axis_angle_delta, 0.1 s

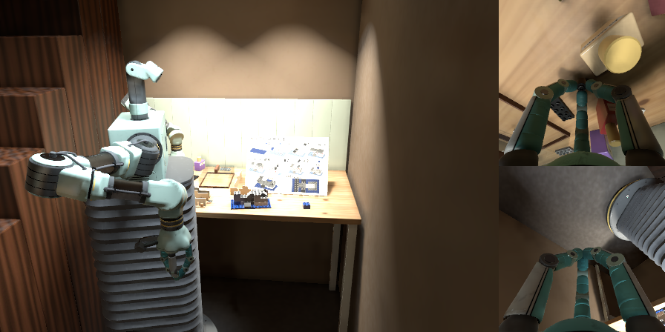R 149 -517 170, 1 -1 -100, 14 99 -1, 0, tips 0 -6 146, 7 5 146, -6 5 146. L 110 616 27, 1 0 -100, -90 43 -1, 10, tips 0 15 147, 12 -9 147, -8 -4 145. Base. Camera 226 -1427 810, 13 93 -34, 99 -14 -1

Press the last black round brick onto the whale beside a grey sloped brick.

right position: 0.0 0.0 0.0; rotation: 0.21 0.98 -0.07 0.1; thumb: 0.0 0.4 -0.1; index: -0.5 -0.1 -0.2; middle: 0.4 -0.3 -0.3
left position: 0.0 -0.1 1.3; gripper: 0.0; thumb: 0.0 -0.6 -0.3; index: -0.5 0.8 -0.4; middle: 0.2 0.2 -0.1
base: 0.0 0.0 0.0
